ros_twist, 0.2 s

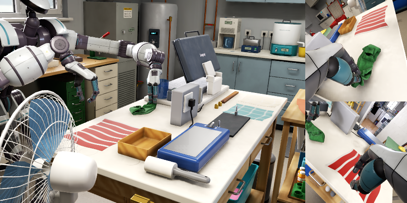R 661 -189 1010, 0 0 -100, 97 23 0, 23, tips 22 36 153, 30 79 154, 6 79 154. L 787 206 928, 2 -3 -100, -51 86 -3, 0, tips 20 -48 154, 29 -66 155, 6 -65 155. Base. Camera 1574 -1301 1417, -44 85 -28, 88 47 4

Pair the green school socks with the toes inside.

right_twist: {linear: {x: 0.000, y: 0.000, z: 0.000}, angular: {x: 0.00, y: 0.00, z: 0.00}}
right_gripper: {position: 0.022}
right_thumb: {thumb_x: 0.000, thumb_y: 0.000, thumb_z: 0.000}
right_index: {index_x: 0.000, index_y: 0.000, index_z: 0.000}
right_middle: {middle_x: 0.000, middle_y: 0.000, middle_z: 0.000}
left_twist: {linear: {x: -0.004, y: -0.024, z: 0.025}, angular: {x: 0.22, y: 0.00, z: -0.26}}
left_gripper: {position: 0.000}
left_thumb: {thumb_x: 0.000, thumb_y: 0.000, thumb_z: 0.000}
left_index: {index_x: 0.000, index_y: 0.000, index_z: 0.000}
left_middle: {middle_x: 0.000, middle_y: 0.000, middle_z: 0.000}
cmd_vel: {linear: {x: 0.000, y: 0.000}, angular: {z: 0.00}}
